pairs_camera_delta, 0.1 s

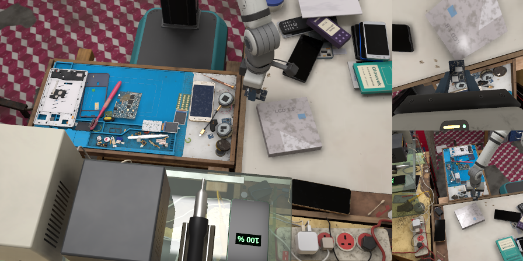R 163 -112 1216, 4 47 88, -33 84 -43, 35. Camera 1115, -3 -47 -88

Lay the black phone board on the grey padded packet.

position x=+29 y=+4 z=+0 rotation rx=-0.3 ry=-4.5 rz=-8.4 grip=-4
